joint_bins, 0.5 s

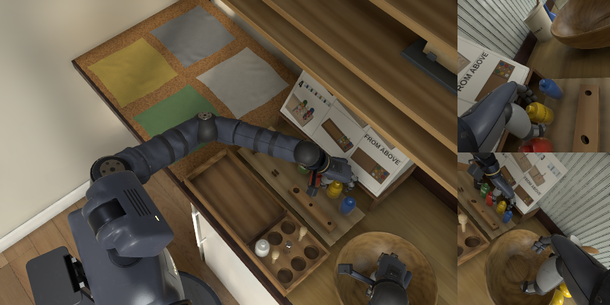R joints 83 60 -62 98 -95 76 -172, 573 -276 203, 0 0 -100, 87 50 0, 69, tips 15 5 124, 24 89 125, 6 89 126, -10 40 66, -21 39 59. L joints 74 20 -70 76 52 -62 22, 683 27 69, 11 3 -99, -85 52 -8, 53, tips 15 -13 124, 23 -80 125, 6 -81 125, -10 -40 66, -22 -40 59. Torso joints 702. Base. Camera 113 -374 1332, 22 45 -87, 90 -44 0

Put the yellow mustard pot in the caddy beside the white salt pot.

128 129 128 129 128 128 128 185 128 128 128 128 128 128 128 128 128 128 128 128 128 128 128 128 129 128 130 127 127 129 111 128 124 128 128 133 128 129 134 128 128 128 128 128 128 128 128 128 128 128
